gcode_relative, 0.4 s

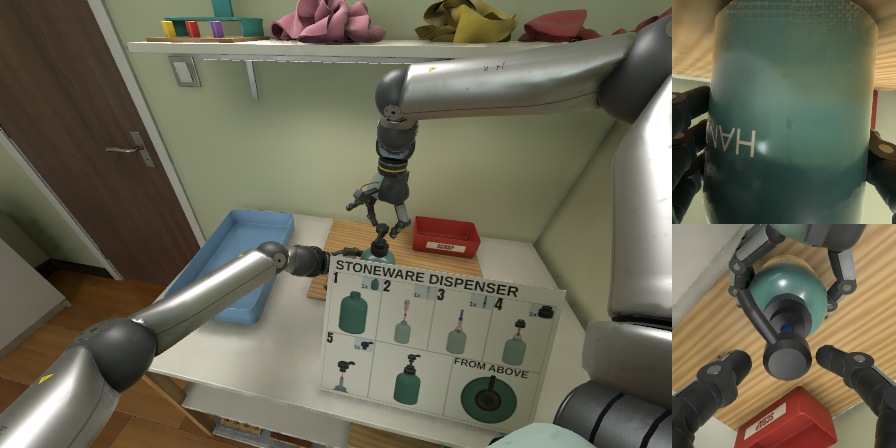R 550 -308 240, -1 0 -100, 94 33 -1, 42, tips 0 -31 145, 23 103 129, 0 29 147, -23 103 129. L 550 -305 87, -3 -90 -43, 100 -3 -1, 87, tips 0 55 145, 23 -50 147, 0 -50 147, -23 -49 146. Base. Head -20 38. Camera 136 -32 624, 74 -27 -62, -34 -94 0

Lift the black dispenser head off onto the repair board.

T1 G91 G1 X0.6 Y0.7 Z-3.0 A0.0 B0.0 C0.0 S27.8
T1 M100 (thumb) 0.0 8.2 -0.1
T1 M100 (middle) 0.0 -9.5 -0.1
T2 G91 G1 X0.0 Y0.0 Z0.0 A0.0 B0.0 C0.0 S72.2
